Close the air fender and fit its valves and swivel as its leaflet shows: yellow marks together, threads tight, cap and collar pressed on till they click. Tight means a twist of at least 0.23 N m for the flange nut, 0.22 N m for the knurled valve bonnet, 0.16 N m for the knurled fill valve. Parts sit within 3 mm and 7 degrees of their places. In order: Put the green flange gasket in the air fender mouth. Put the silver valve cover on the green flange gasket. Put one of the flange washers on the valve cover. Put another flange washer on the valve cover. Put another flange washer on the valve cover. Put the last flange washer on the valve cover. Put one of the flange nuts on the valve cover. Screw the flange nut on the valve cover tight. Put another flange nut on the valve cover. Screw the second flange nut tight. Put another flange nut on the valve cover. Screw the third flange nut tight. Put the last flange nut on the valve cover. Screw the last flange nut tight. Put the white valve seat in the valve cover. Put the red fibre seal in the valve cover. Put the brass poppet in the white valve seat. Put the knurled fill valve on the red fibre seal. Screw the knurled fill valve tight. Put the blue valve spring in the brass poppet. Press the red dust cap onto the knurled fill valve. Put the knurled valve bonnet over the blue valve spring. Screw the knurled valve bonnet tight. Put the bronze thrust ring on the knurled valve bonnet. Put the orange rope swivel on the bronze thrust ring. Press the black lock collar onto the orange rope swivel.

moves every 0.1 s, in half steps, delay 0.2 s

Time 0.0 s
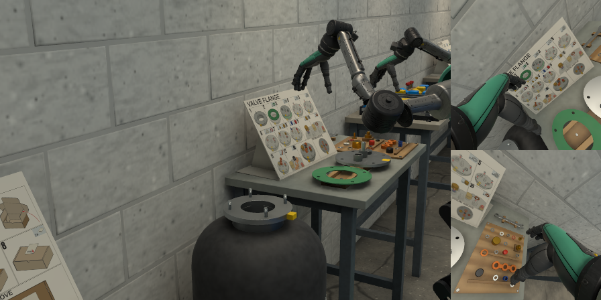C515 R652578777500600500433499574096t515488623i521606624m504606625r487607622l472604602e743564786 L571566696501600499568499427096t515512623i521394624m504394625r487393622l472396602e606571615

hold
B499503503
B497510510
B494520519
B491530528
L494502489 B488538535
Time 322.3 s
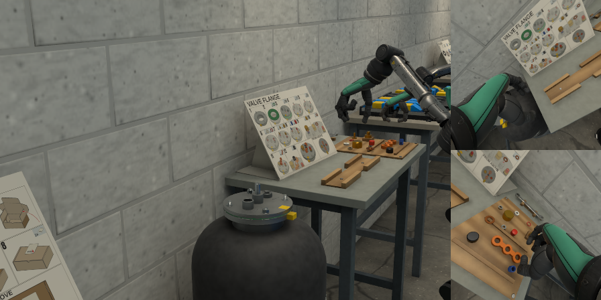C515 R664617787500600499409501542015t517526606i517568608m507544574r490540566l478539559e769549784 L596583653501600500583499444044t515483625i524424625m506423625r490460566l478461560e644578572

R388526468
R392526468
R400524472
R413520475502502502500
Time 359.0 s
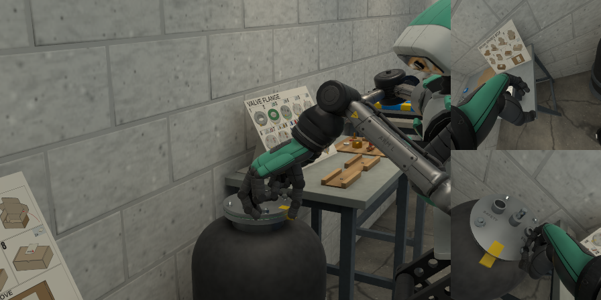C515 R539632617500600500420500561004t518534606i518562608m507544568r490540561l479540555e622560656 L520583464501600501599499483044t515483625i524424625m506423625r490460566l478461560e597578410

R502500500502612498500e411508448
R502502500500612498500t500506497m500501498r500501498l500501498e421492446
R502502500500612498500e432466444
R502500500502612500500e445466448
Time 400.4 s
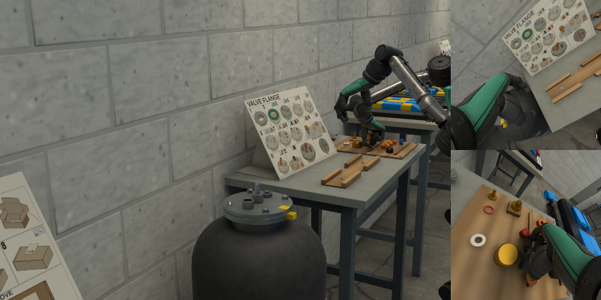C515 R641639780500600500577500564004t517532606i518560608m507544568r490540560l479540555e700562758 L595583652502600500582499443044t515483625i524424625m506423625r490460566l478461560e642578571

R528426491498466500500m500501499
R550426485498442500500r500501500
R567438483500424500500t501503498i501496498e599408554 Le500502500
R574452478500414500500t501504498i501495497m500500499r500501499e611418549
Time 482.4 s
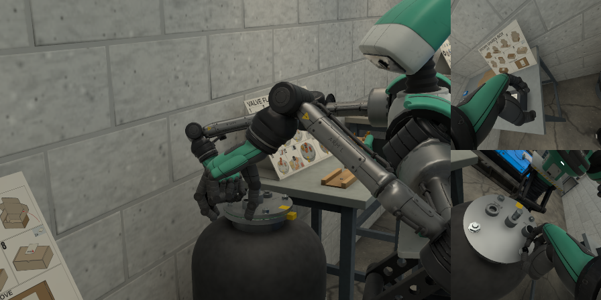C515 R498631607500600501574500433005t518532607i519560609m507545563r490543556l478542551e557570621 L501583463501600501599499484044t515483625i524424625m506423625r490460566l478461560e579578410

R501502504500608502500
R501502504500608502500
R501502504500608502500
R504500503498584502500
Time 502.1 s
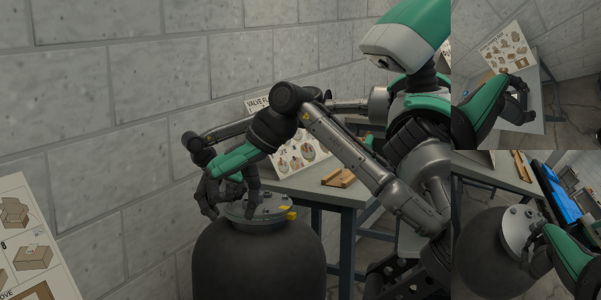C515 R499632607500600501598500521004t518533606i518561608m507544563r490541557l478542551e553567612 L501583463501600501599499484044t515483625i524424625m506423625r490460566l478461560e579578410

R500500502502606500500
R500500502502608500500
R500500502500608502500e555496603
R499500504500606502500
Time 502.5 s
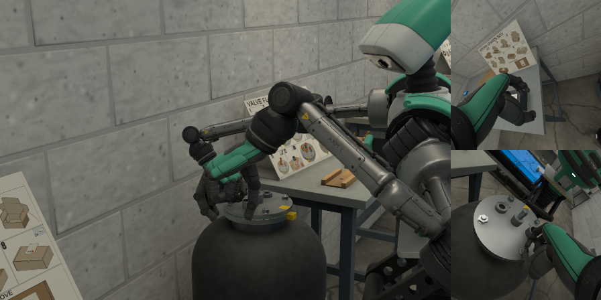C515 R498632607501600502585500448005t518533606i518560608m507545563r490542556l478542551e555570616 L501583463501600501599499484044t515483625i524424625m506423625r490460566l478461560e579578410

R499500504500606502500
R502500502500608502500
R502500502500608502500
R502500502498608502500
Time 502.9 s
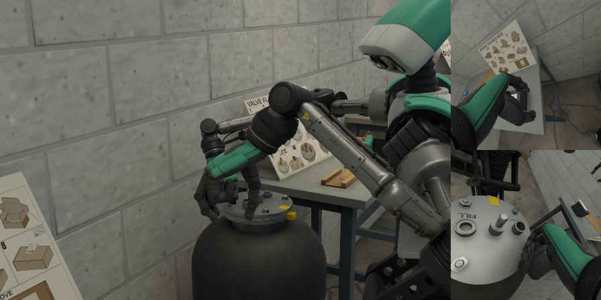C515 R498632607501600502526502404005t518533606i518560608m507545563r489542556l478542551e568570636 L501583463501600501599499484044t515483625i524424625m506423625r490460566l478461560e579578410

R502500502498584502500
R502500500498542502500
R502500500500512502500
hold
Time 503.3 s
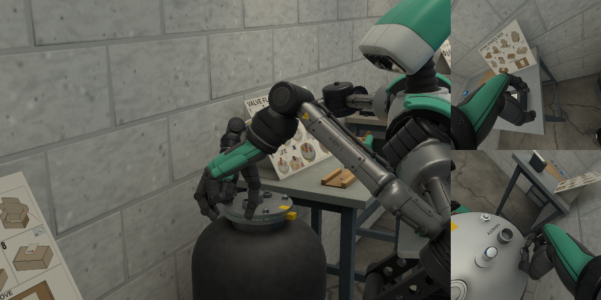C515 R498632607502600500456501410005t517533606i518560608m507545563r489542556l478542551e584567649 L501583463501600501599499484044t515483625i524424625m506423625r490460566l478461560e579578410

hold
R502500500500494500500t500502499i501497498
R502500500500486500500t500499500i500499500
R502498500500468500500i500501500
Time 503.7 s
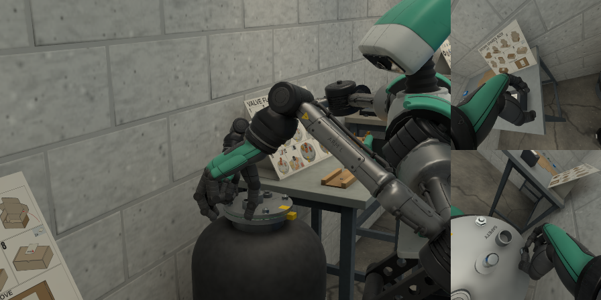C515 R498632608501600500452500412005t517533606i518560608m507545563r489542556l478542551e585567650 L501583463501600501599499484044t515483625i524424625m506423625r490460566l478461560e579578410

R502498500500448500500t500498500i500502500
R500496500500422500500t500497500i500503500
R498496500500402500500t500497500i500503500
R498494498500392500500t500497500i499505499m500499505r500498503l500499503
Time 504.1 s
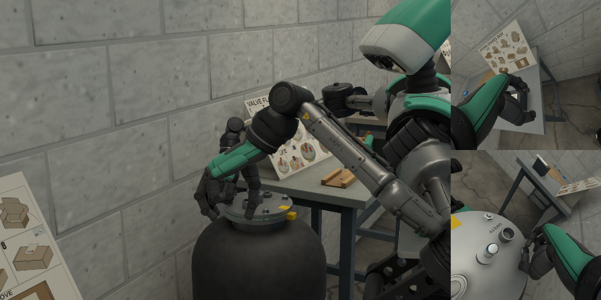C515 R499632608501600500472501404007t517532606i518562608m507545563r489542556l478542551e581568647 L501583463501600501599499484044t515483625i524424625m506423625r490460566l478461560e579578410

R500494498500390500500i499503499m500498507r500498506
R500494498500390500500m500498508r501498506l501498506
R500496498502390500500m499500506r500500503
R502498498502390500500m499500504r500500502l500500503
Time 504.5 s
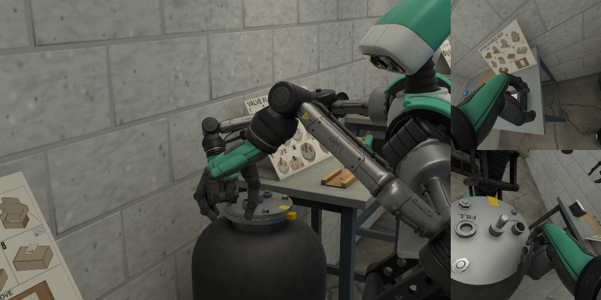C515 R498631608500600500543500410012t517528606i517566608m507544567r490541559l478541553e565570633 L501583463501600501599499484044t515483625i524424625m506423625r490460566l478461560e579578410

R502498500502390498500r500500502l500500502
R502498500504390499500m500500502
R500498500504390501500r500500502
R502498502502388500500r500500502l501500501e500464508
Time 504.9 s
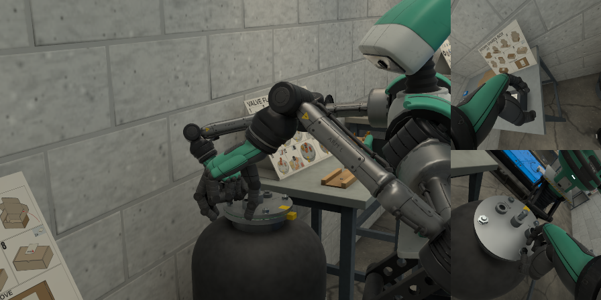C515 R499631607500600500594500466012t517528606i517566607m506543573r490540563l478540558e554570615 L501583463501600501599499484044t515483625i524424625m506423625r490460566l478461560e579578410

R502500502502390500500
R502500502500390500500
R500498502500390500500
R500498502500392500500
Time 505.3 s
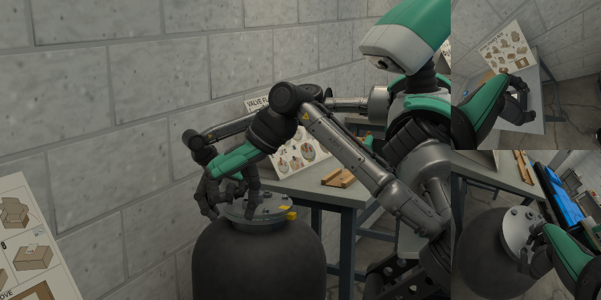C515 R499631608499600501590501543012t517528606i517567607m506543574r490540565l479539559e554563615 L501583463501600501599499484044t515483625i524424625m506423625r490460566l478461560e579578410

R500498500500392500500
R500502500500392500500
R502504500500392500500
R502506500500392500500
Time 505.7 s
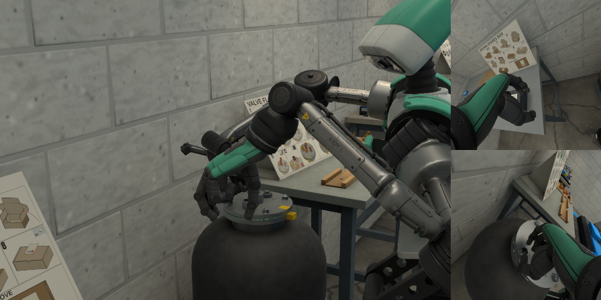C515 R499631608499600500533501594012t517528606i517567607m506543574r490540566l479540559e559555624 L501583463501600501599499484044t515483625i524424625m506423625r490460566l478461560e579578410

R502506500498398500500
R502504500498434502500e536484536
R500500500500474502500
hold
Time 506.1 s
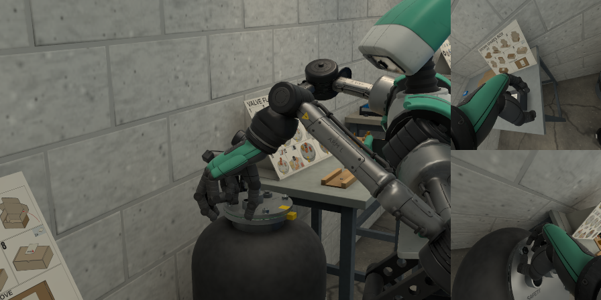C515 R499632608500600499458500591012t517528606i517567607m506543574r490540566l479540559e569550636 L501583463501600501599499484044t515483625i524424625m506423625r490460566l478461560e579578410

hold
hold
hold
Rt500505500i500495500
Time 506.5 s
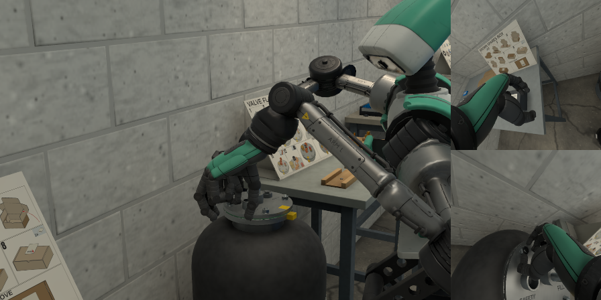C515 R499632608499600499448500585012t517528606i517567607m506543574r490540566l479540559e571548637 L501583463501600501599499484044t515483625i524424625m506423625r490460566l478461560e579578410

hold
Ri501495500
Ri501495500
Ri501495500
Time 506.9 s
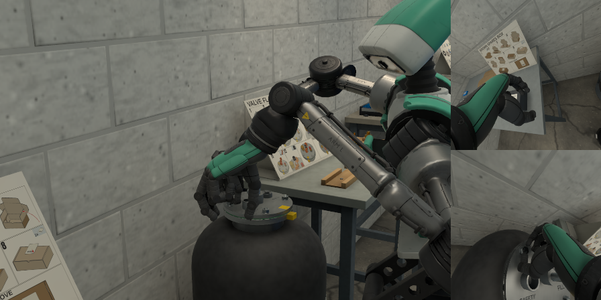C515 R499632608499600499448500586007t517531606i518563608m506543574r490540566l479540559e571548637 L501583463501600501599499484044t515483625i524424625m506423625r490460566l478461560e579578410

Rt500501500i500495500
Rt500499500i500498499
Rt500502498i500497497m500500498r500500498l500500498
Rt501505497i501495496m500500497r500500497
Rt501504498m500500497l500500497
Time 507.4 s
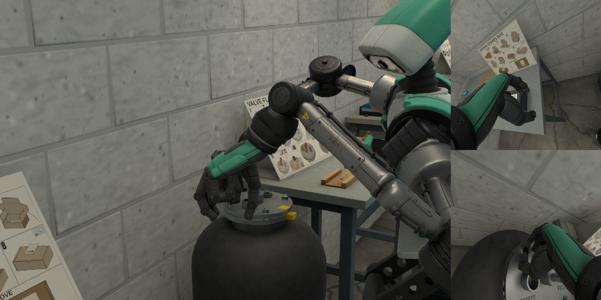C515 R498632608499600499448500586005t517532606i518560608m506543574r490540566l479540559e571548637 L501583463501600501599499484044t515483625i524424625m506423625r490460566l478461560e579578410

R502500500500522500500t500505498i501492497m500500497r500500497
R500500500500564500500t500505498m500500497r500500497l501501498
R500500500500594500500m500500497l501501498
R500502498500606500500m500500497r500500497l500501498
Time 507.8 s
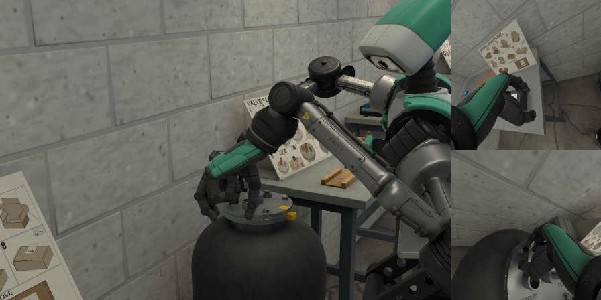C515 R499632608499600499458500591004t518532606i518560608m506543570r490540562l479540556e570548636 L501583463501600501599499484044t515483625i524424625m506423625r490460566l478461560e579578410

R500502498500606500500
R500502500500606500500m500500497r500501497l500500498
R498502500500606498500
R498502500500608498500m500500497l500501498
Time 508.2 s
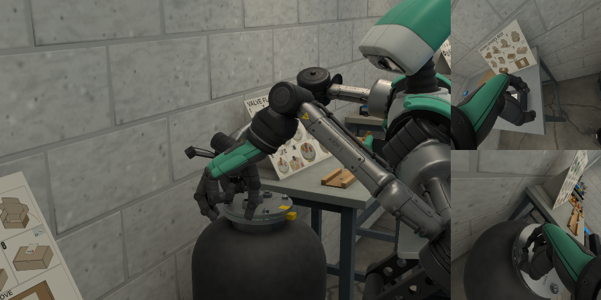C515 R499632608498600500530501595004t517532607i518560608m506543567r490540559l479541554e560555626 L501583463501600501599499484044t515483625i524424625m506423625r490460566l478461560e579578410

R498502500500608500500
R498502500502606500500m500501498r499501499l500501498
R498502500502606500500
R498502500500608500500
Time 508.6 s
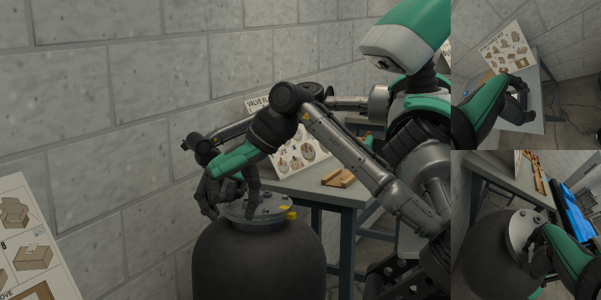C515 R499632608499600501588500548004t517532607i518560609m506543564r490541557l478542552e555563616 L501583463501600501599499484044t515483625i524424625m506423625r490460566l478461560e579578410

R498502500500608502500m500501499r500502499
R498502502500606502500
R498502502500606500500
R500502502500608500500
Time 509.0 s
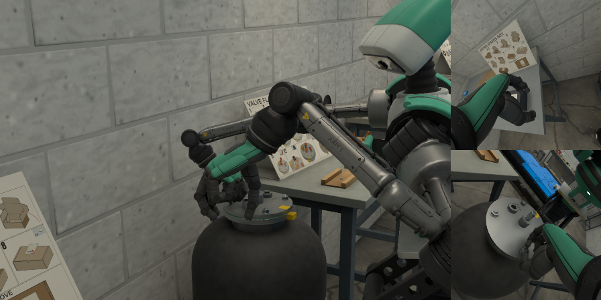C515 R499632607500600502597501474005t518532607i518560608m506545563r490543556l478542551e553570612 L501583463501600501599499484044t515483625i524424625m506423625r490460566l478461560e579578410

R500502502502608500500e554496596
R499502504500608500500
R499502504500608502500
R499502504500608502500
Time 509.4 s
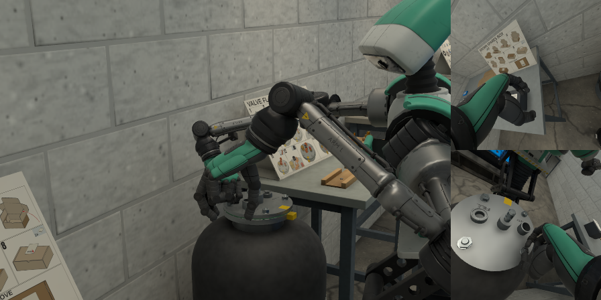C515 R498632607501600502552501415005t517532607i518560608m506545562r490543556l478542551e561571626 L501583463501600501599499484044t515483625i524424625m506423625r490460566l478461560e579578410

R499502504500606502500
R501502504500606502500
R502502502500584502500
R502502502498544502500
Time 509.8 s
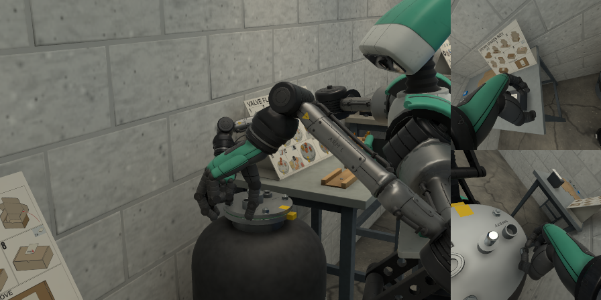C515 R498633607502600501479501402005t517532607i518560608m506545562r490543556l478542551e577569644 L501583463501600501599499484044t515483625i524424625m506423625r490460566l478461560e579578410

hold
R502502500500502500500
hold
hold
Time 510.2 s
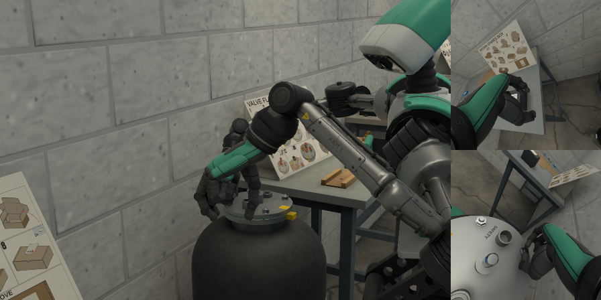C515 R498632607502600499452500412005t517532607i518560608m506545562r490543556l478542551e585568650 L501583463501600501599499484044t515483625i524424625m506423625r490460566l478461560e579578410

hold
R502500502500494502500t501503498i501496498
R502500502500486502500t501500500i500499500
R502500500502468500500t500499500i500501500
R502498500502448500500t500498500i500502500
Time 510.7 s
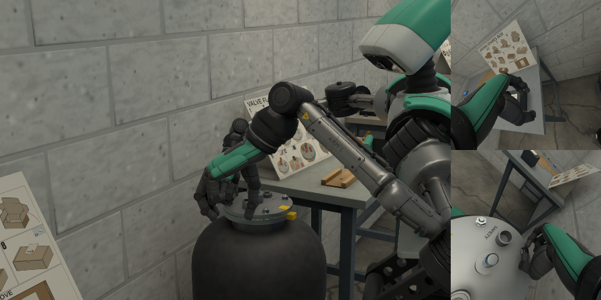C515 R498632607502600499453500412005t517532607i518560608m506545562r490543556l478542551e585568650 L501583463501600501599499484044t515483625i524424625m506423625r490460566l478461560e579578410

R500496500500422500500t500497500i500503500
R500496500500402500500t499496500i499503500
R498494498500392500500t499496500i499505499m500499504r500498504l500499503
R500494498500390500500t500498500m500498507r500499503
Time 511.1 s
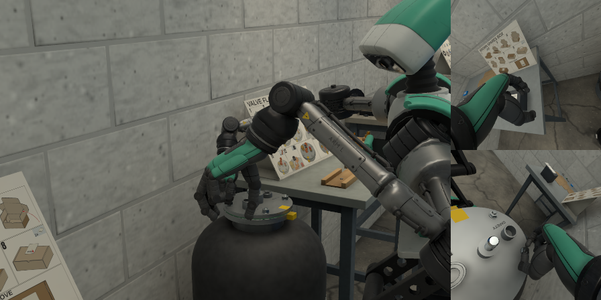C515 R499632608501600501486501401008t517531606i518562609m506545562r490543556l478542551e578570645 L501583463501600501599499484044t515483625i524424625m506423625r490460566l478461560e579578410

R500496498500390500500m500499508r500498507l501498506
R502498500502390500500m500499507r500500504l500499503
R500496500502390500500m500500505r500500504
R500496500502390500500r500500502l501499503
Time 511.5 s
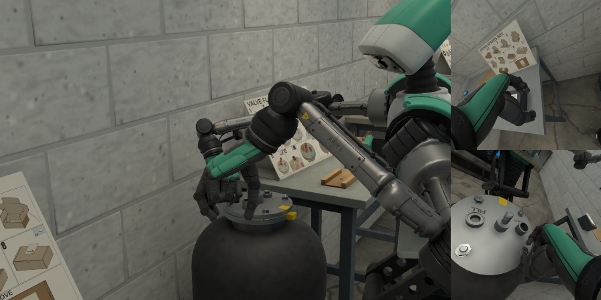C515 R498632608500600500559500420013t517527606i517567608m506543569r490542560l478540554e561571628 L501583463501600501599499484044t515483625i524424625m506423625r490460566l478461560e579578410

R502500500504388499500r500500502l501499503
R502500500504388501500r500500502
R502498502502390500500m500500501r500499501l500500502e500466508
R501498504502390500500r500499501l500500501
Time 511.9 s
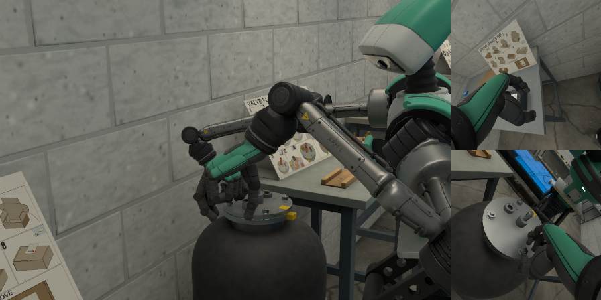C515 R499631607499600500599501485013t517527606i517567608m506543573r490541564l479539558e554569613 L501583463501600501599499484044t515483625i524424625m506423625r490460566l478461560e579578410

R500500502502390500500r500499501
R500498500500390500500i500499500
R502498500500392500500
R502498502500392500500
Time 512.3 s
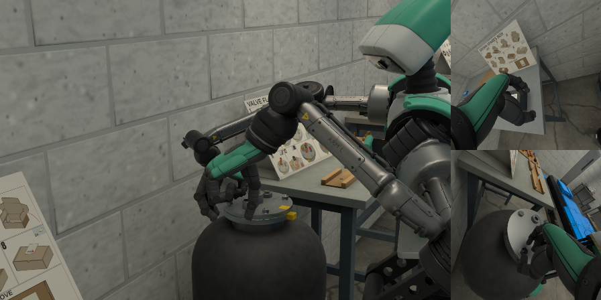C515 R499631608499600501580501560013t517527606i517567608m506543574r490540566l479539560e555562617 L501583463501600501599499484044t515483625i524424625m506423625r490460566l478461560e579578410

R500502500500392500500
R500506500500392500500
R500508500500390500500
R502506500498398500500e552472555
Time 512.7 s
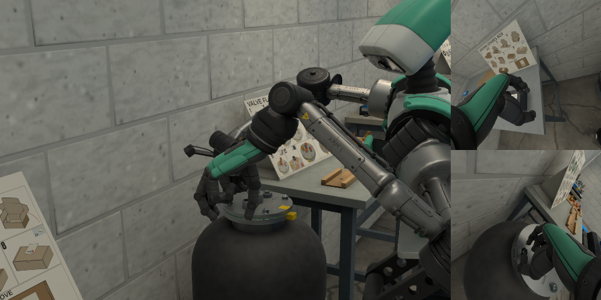C515 R499631608499600500514500599012t517527606i517566608m506543574r490540566l479539560e561554627 L501583463501600501599499484044t515483625i524424625m506423625r490460566l478461560e579578410

R502502500498434500500
hold
hold
hold
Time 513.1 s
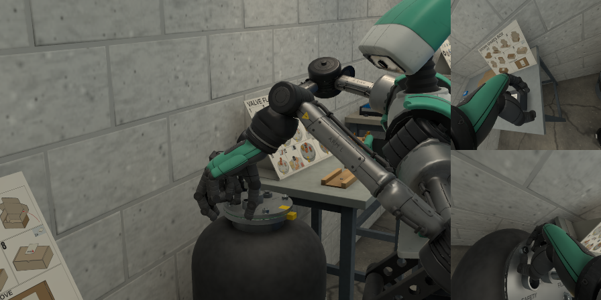C515 R499633608500600499449501586012t517527606i517566608m506543574r490540566l479539560e570549637 L501583463501600501599499484044t515483625i524424625m506423625r490460566l478461560e579578410

hold
Rt500503500i500497500
Rt500505500i500495500
Ri501495500
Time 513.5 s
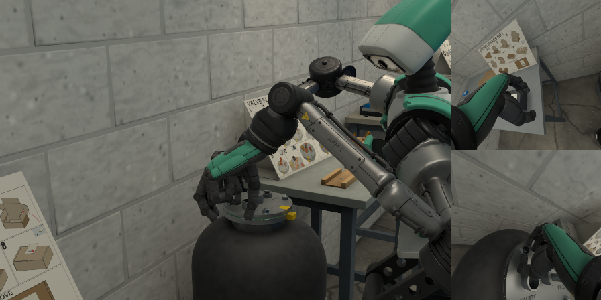C515 R499633608500600499448501586012t517527606i517566608m506543574r490540566l479539560e571549637 L501583463501600501599499484044t515483625i524424625m506423625r490460566l478461560e579578410

Ri501495500
Rt500502500i501495500
Ri500495500
Rt500498499i500499499
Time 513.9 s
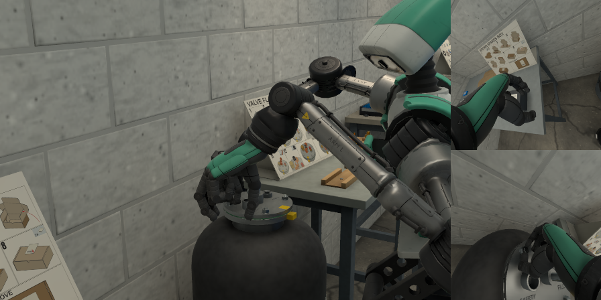C515 R499633608500600499449501586005t517532607i518561608m506543574r490540566l479539560e571549637 L501583463501600501599499484044t515483625i524424625m506423625r490460566l478461560e579578410

Rt500501498i500497498m500500499r500500499l500500499
Rt501503498i501495497m500500497r500500497l501500497
Rt501505498i501494497
R502500498500506502500m500500497r500500497l501501497
R500500500500542500500t500505498i501492496m500500497r500500497l501501497
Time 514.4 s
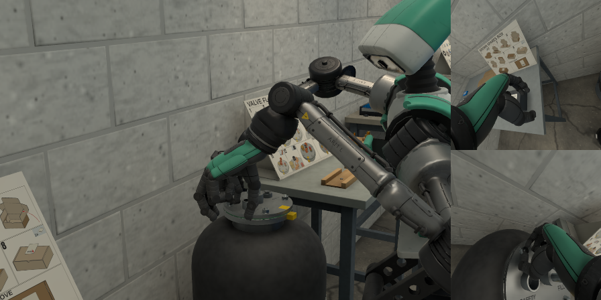C515 R499633608500600499449501586005t517532606i518560608m506543573r490540565l479539559e571549637 L501583463501600501599499484044t515483625i524424625m506423625r490460566l478461560e579578410

R498500500500580500500m500500497
R498502498502602500500m500500497r500500497l500500498
R498502498502606500500m500500497r500500497l500500498
R500502500500608500500
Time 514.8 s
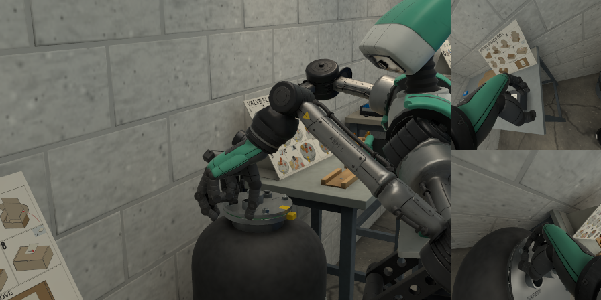C515 R499633608499600498474501597004t517532606i518560608m506543569r490540561l479540555e566551633 L501583463501600501599499484044t515483625i524424625m506423625r490460566l478461560e579578410

R498502500500608500500m500500497r500501498l500501498
R498502500500608498500
R498502500500606500500
R498502500500606500500m500501498r499501499l500501499
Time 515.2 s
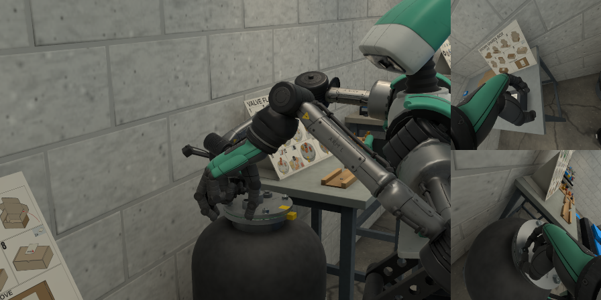C515 R499633608498600500548501588004t517532606i518560608m506543566r490540558l479540553e558558622 L501583463501600501599499484044t515483625i524424625m506423625r490460566l478461560e579578410

R498502500500606500500
R498502500500608500500
R498502502502608500500m500501499r500501499
R498502502500608500500
